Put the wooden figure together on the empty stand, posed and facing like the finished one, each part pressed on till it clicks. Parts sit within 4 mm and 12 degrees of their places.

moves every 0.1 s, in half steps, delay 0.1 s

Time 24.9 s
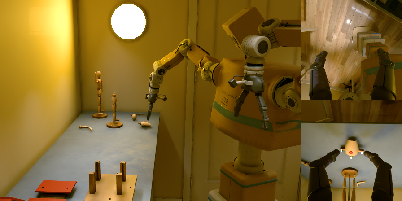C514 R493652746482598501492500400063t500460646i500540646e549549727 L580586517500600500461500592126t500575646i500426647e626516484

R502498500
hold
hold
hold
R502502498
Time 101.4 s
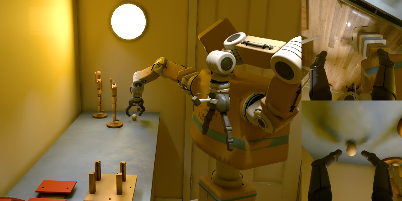C514 R470660778488585551403500477050t500466646i500533647e515573709 L550597500500600500464500593126t500575646i500426647e589531461

R502508506
R504502504502502502500
hold
R504498498500500500500
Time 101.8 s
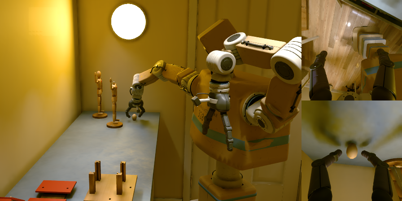C514 R470662780488585552402500478050t500466646i500533647e514577709 L550597499500600500464500593126t500575646i500426647e589531461

hold
hold
Rt500505500i500495500
hold
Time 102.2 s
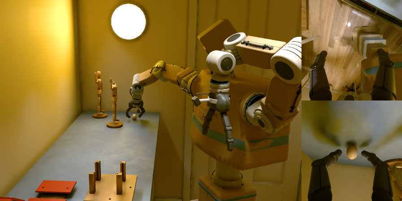C514 R470663780489585551402500478050t500466646i500533647e514578709 L550597499500600500464500593126t500575646i500426647e589531461

Rt500505500i500495500
Rt500505500i500495500
Rt500505500i500495500
Rt500505500i500495500
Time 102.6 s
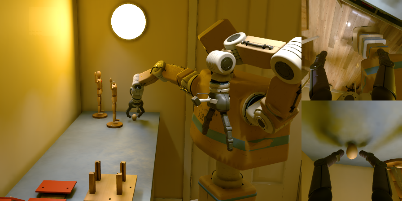C514 R470662780489585551402500478037t500473646i500527647e514578709 L550597499500600500464500593126t500575646i500426647e589531461

Rt500505500i500495500
Rt500505500i500495500
Rt500505500i500495500
Rt500501500i500499500
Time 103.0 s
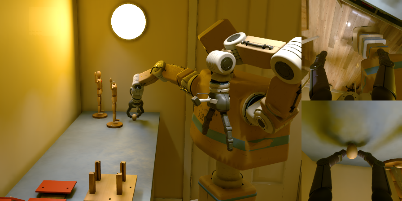C514 R470662780489585551402500478027t500479646i500522647e514578709 L550597499500600500464500593126t500575646i500426647e589531461

Rt500512495i500481492
Rt500524488i500464481
R504494498t500533482i500454471
R504490498t500531483
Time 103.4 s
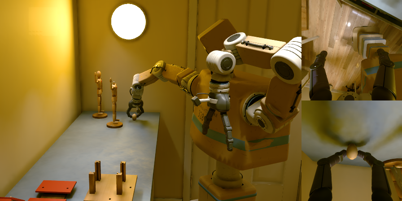C514 R470662780489585551402500478022t500481645i500520646e514578709 L550597500500600500464500593126t500575646i500426647e589531461

R504482498
R504472498
R504466498
R504468498
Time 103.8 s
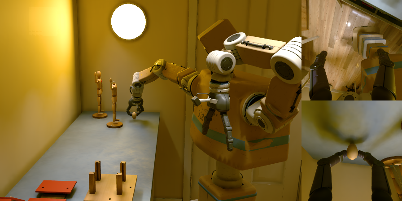C514 R470659780488585551402500478022t500482645i500520646e514575709 L550597499500600500464500593126t500575646i500426647e589531461

R504474498
R504484498
R504492498
R504494498
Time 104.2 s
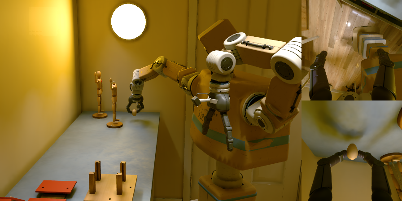C514 R470655780488585551402500478022t500482645i500520646e514572708 L550597499500600500464500593126t500575646i500426647e589531461

hold
hold
hold
R504482498
R504464498
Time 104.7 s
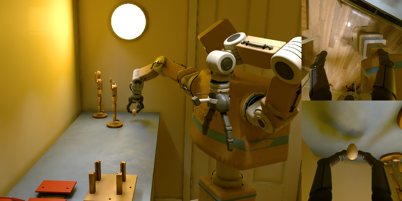C514 R470655780488585551402500478022t500482645i500520646e514571708 L550597499500600500464500593126t500575646i500426647e589531461

R504440496500502500500
R506422496500504500500
R504402494500508500500
R502390496498514500500
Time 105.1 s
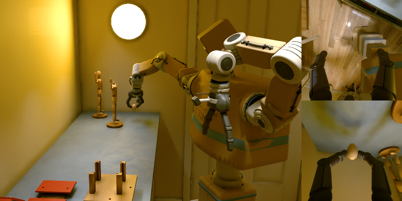C514 R470644780489585552402500479022t500482645i500520646e516564707 L550597499500600500464500593126t500575646i500426647e589531461

R500384496498516502500
R498386498498516502500
R496386496500516500500e452476458
R489390491500516500500e444490454
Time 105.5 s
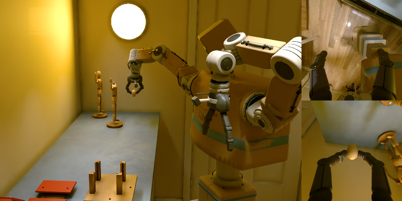C514 R469620779494585552401499490022t500482645i500520646e512554701 L550597499500600500464500593126t500575646i500426647e589531461

R476394478500514500500
R461402459500512502500
R445428438500510502500
R436450425498508500500
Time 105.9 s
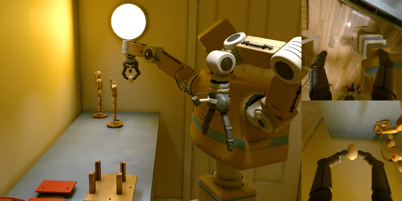C514 R464598775499585552400498501022t500482645i500520646e500553692 L550597499500600500464500593126t500575646i500426647e589531461

R433468419
R440480423500502500500
R446486432500502502500
R457490445
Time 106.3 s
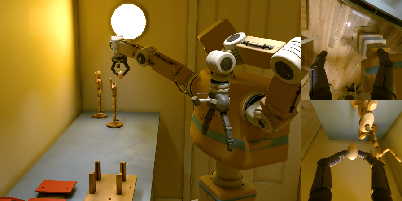C514 R449590758501585552400499505022t500482645i500520646e492554682 L550597499500600500464500593126t500575646i500426647e589531461

R471498466
R485504483
R496504494
R502502500
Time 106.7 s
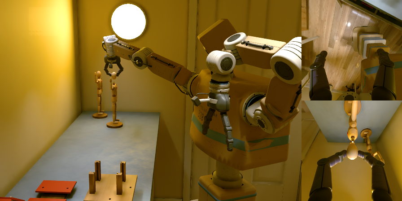C514 R441590750501585552400498506022t500482645i500520646e488557678 L550597499500600500464500593126t500575646i500426647e589531461

R504500502
hold
R506498500
hold
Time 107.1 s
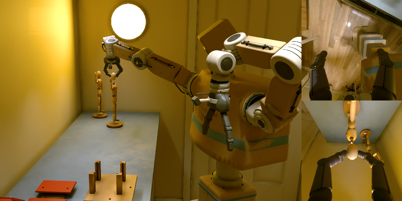C514 R441591751501585552400498505022t500482645i500520646e488557678 L550597499500600500464500593126t500575646i500426647e589531461

hold
R504496498500502500500
hold
hold
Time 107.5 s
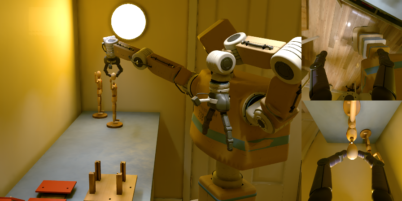C514 R441591751501585552400498506022t500482645i500520646e488557679 L550597499500600500464500593126t500575646i500426647e589531461

hold
hold
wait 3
R506498496
hold
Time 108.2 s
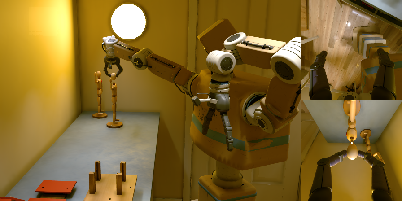C514 R441591751502585552400498506022t500482645i500520646e488558679 L550597499500600500464500593126t500575646i500426647e589531461

R506496498
hold
hold
hold
R504498498498500498500
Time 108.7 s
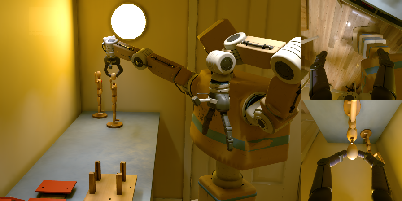C514 R441591751502585552400498506022t500482645i500520646e488557678 L550597499500600500464500593126t500575646i500426647e589531461

R504500500
R506502502498500498500
R506504500
R506504498
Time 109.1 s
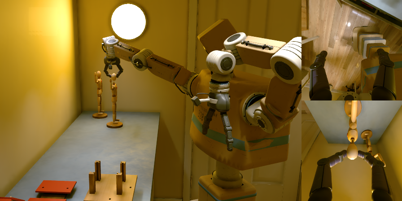C514 R442592751503586551400500506022t500482645i500520646e488558680 L550597499500600500464500593126t500575646i500426647e589531461

R504506496
R504506496
R504506498
R504496500
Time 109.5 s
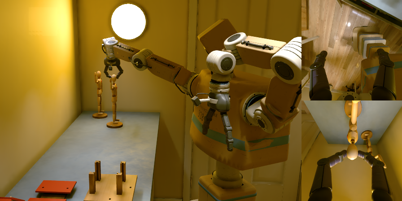C514 R441594751503586551400500506022t500482645i500520646e488558679 L550597499500600500464500593126t500575646i500426647e589531461

R504496500
hold
hold
hold
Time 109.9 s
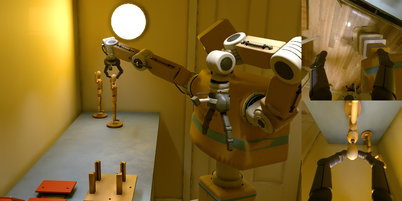C514 R441593751503586550400500506022t500482645i500520646e488559680 L550597500500600500464500593126t500575646i500426647e589531461

Rt500529485i500454471
R504498498500494502500
R504498500500478502500
R504498500500466500500
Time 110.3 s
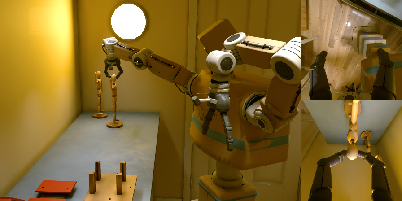C514 R441594751500586551400499502022t500482645i500520646e488558679 L550597499500600500464500593126t500575646i500426647e589531461

R506498500500462498500
R506498500500462500500
R506498500500462500500
R506498500500462500500
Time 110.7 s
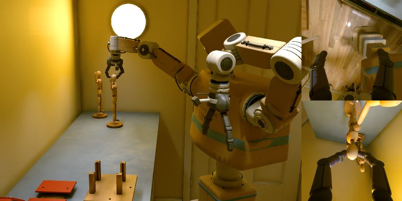C514 R441594751486586548403499474022t500482645i500520646e495546680 L550597499501600500464500593126t500575646i500426647e589531461

R506500500500462500500
R506500500500462500500
R506500500500462500500
R504498500500462500500
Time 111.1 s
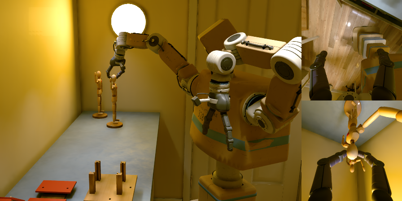C514 R441594751473586542415499447022t500482645i500520646e505539686 L550597499501600500464500593126t500575646i500426647e589531461

R504496500500462500500
R504496500500462500500
R504498500500462500500
R504500502500462500500
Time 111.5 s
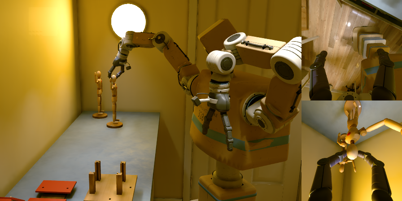C514 R441594751462587533433499425022t500482645i500520646e513538691 L550597499500600500464500593126t500575646i500426647e589531461

R504502500500462500500
R502496500500500500500
R502496498
hold
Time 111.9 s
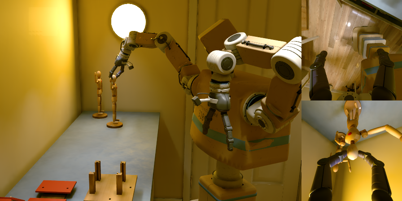C514 R441594751459587529441499419021t500482644i500521646e516538693 L550597500500600500464500593126t500575646i500426647e589531461

hold
hold
R502496500500502500500
R502496498500512500500
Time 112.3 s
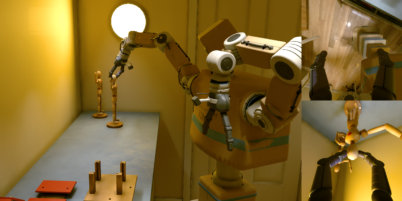C514 R441594751459587529441499419021t500482644i500521646e516538693 L550597500500600500464500593126t500575646i500426647e589531461

R502496498500522500500
R502496498500526500500
R502498498500526500500t500528486i500454470
R502502498500516502500
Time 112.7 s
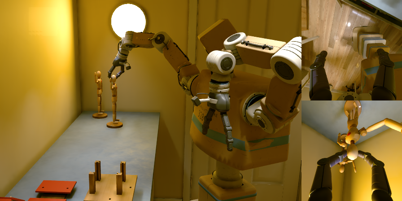C514 R441595751465587535429499430021t500482644i500521646e513538691 L550597499500600500464500593126t500575646i500426647e589531461

R504506498
R504508498500500500500
R502506498
R502508498
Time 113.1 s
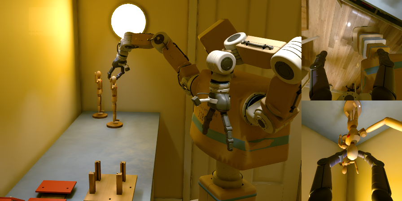C514 R441596751466587537425499433021t500482644i500520646e512538691 L550597500500600500464500593126t500575646i500426647e589531461

R502512498500500500500
R502516500
R502518500
R502520500
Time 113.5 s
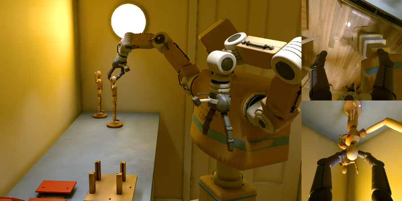C514 R441597751465586538425499433021t500482644i500520645e512538691 L550597499500600500464500593126t500575646i500426647e589531461

R502518500
R502512500t500530484i500456473
R502504500
R502498500
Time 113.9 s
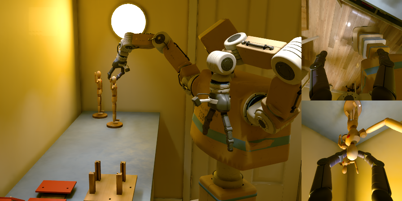C514 R441597751466586538425499434021t500482644i500520645e512538691 L550597499500600500464500593126t500575646i500426647e589531461

R502494500
R502494500
hold
hold
Rt500516493i500475489
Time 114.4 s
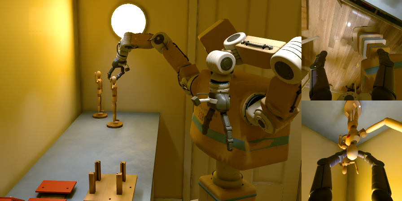C514 R441596751466587537425499433021t500482644i500520646e512538691 L550597499500600500464500593126t500575646i500426647e589531461

Rt500499500i500499500
Rt500498500i500502500
Rt500496500i500504500
Rt500490500i500510500
Rt500486501i500512501
Rt500490501i500509500
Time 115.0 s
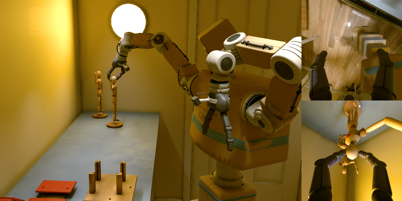C514 R441596751466587537425499433037t500474645i500527646e512538691 L550597500500600500464500593126t500575646i500426647e589531461

Ri500504500
Ri500501500
hold
R504492498
R504484498
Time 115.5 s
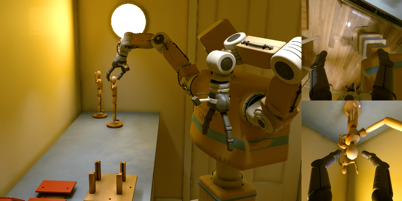C514 R441596751466587537425499433050t500466646i500534646e512538691 L550597499500600500464500593126t500575646i500426647e589531461

R506470496
R507460493
R511450491
R515440489
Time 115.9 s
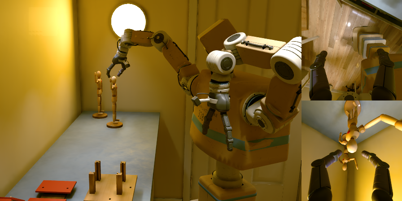C514 R442590751466587537426499433050t500466646i500534646e512537689 L550597499500600500464500593126t500575646i500426647e589531461

R517434487
R519434484
R519432484
R519432484
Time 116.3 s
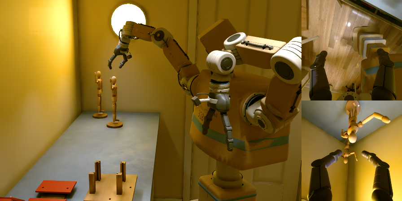C514 R445576748466586537425499433050t500466646i500534646e512532684 L550597499500600500464500593126t500575646i500426647e589531461

R517442487
R513460489
hold
R504500500
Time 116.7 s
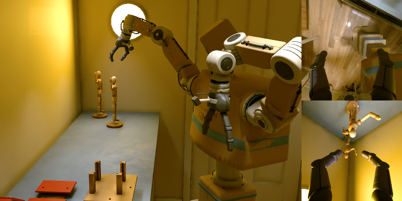C514 R447566745466586537426499433050t500466646i500534646e511530680 L550597499500600500464500593126t500575646i500426647e589531461

R502508502
R502504500
hold
hold
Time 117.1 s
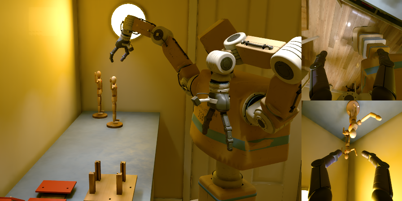C514 R447568746466587537425499433050t500466646i500534646e511530680 L550597500500600500464500593126t500575646i500426647e589531461

hold
hold
hold
hold
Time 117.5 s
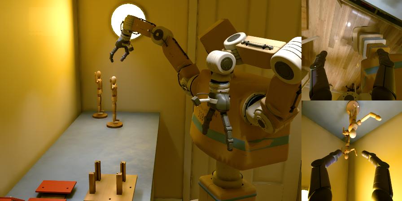C514 R447568746466587537425499433050t500466646i500534646e511530680 L550597499500600500464500593126t500575646i500426647e589531461

hold
hold
hold
hold
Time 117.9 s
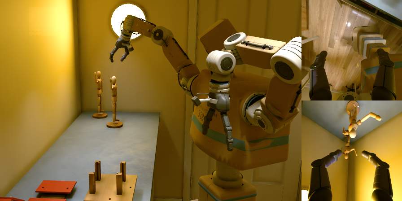C514 R447568746466587537425499433050t500466646i500534646e511530680 L550597499500600500464500593126t500575646i500426647e589531461

done
